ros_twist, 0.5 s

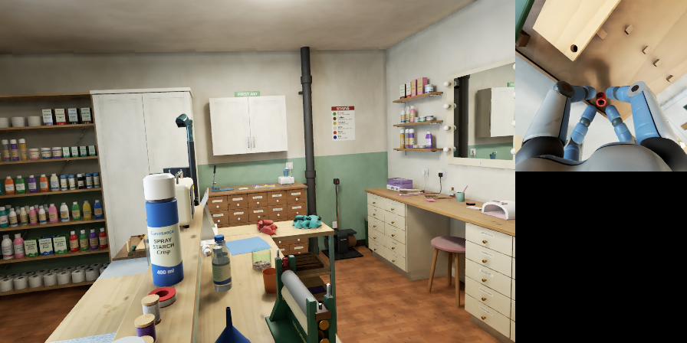R 702 208 34, 0 1 -100, -21 98 0, 31, tips 0 -25 157, 25 0 157, 0 25 157, -25 0 157. Base. Camera 2165 910 564, -99 -11 -10, -10 99 -6

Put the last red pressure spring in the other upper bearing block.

twist: {linear: {x: 0.000, y: 0.000, z: 0.000}, angular: {x: 0.00, y: 0.00, z: 0.00}}
gripper: {position: 0.024}
thumb: {thumb_x: 0.000, thumb_y: 0.012, thumb_z: 0.001}
index: {index_x: 0.005, index_y: 0.000, index_z: -0.002}
middle: {middle_x: 0.000, middle_y: -0.007, middle_z: 0.001}
ring: {ring_x: -0.005, ring_y: 0.000, ring_z: -0.002}
cmd_vel: {linear: {x: 0.000, y: 0.000}, angular: {z: 0.000}}
